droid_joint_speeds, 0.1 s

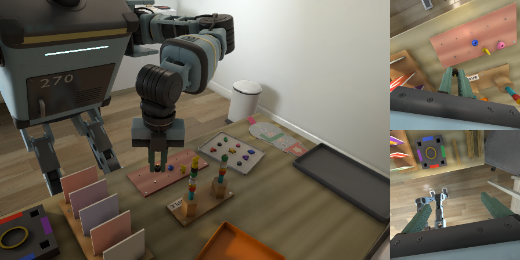R joints 37 117 23 124 128 -95 40, 341 -363 273, 0 0 -100, 0 -100 0, 110. L joints 133 13 -101 87 -79 82 36, 527 17 79, 0 0 -100, 58 81 0, 14. Torso joints 320. Base. Camera 921 -275 507, -58 60 -55, 67 74 9

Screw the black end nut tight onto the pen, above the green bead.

[0.00, 0.00, 0.00, 0.00, 0.00, 0.00, 0.00, 0.00, 0.20, 0.06, 0.10, -0.11, 0.18, 0.20, 0.52, 0.91, 0.000, 0.000, 0.000, 0.00]
